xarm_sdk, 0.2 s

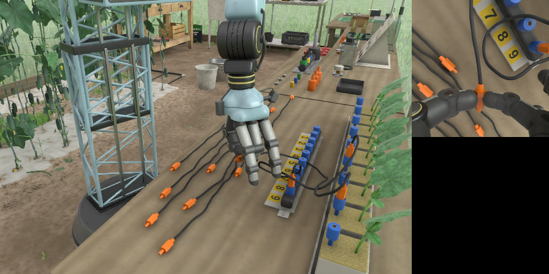R 744 -89 89, 12 -1 -99, 95 -28 12, 5, tips 0 -16 158, 30 91 178, 0 13 161, -30 91 178. Base. Camera 1194 -622 495, -66 60 -45, 67 74 1
arm.set_servo_cartesian([743.7, -88.7, 88.6, 173.2, -1.3, 73.6])
arm.set_gripper_position(29)
arm.move_thumb(0.0, -15.6, 158.4)
arm.move_index(30.3, 90.9, 177.6)
arm.move_middle(0.0, 12.8, 161.1)
arm.move_ring(-30.3, 91.5, 177.9)
base.move(0.0, 0.0, 0.0)

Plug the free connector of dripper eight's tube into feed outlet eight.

arm.set_servo_cartesian([752.4, -84.0, 134.6, 169.3, -7.7, 68.9])
arm.set_gripper_position(0)
arm.move_thumb(0.0, -0.6, 149.4)
arm.move_index(30.3, 93.0, 177.0)
arm.move_middle(0.0, -11.2, 145.1)
arm.move_ring(-30.3, 94.5, 176.9)
base.move(0.2, 0.0, 0.0)
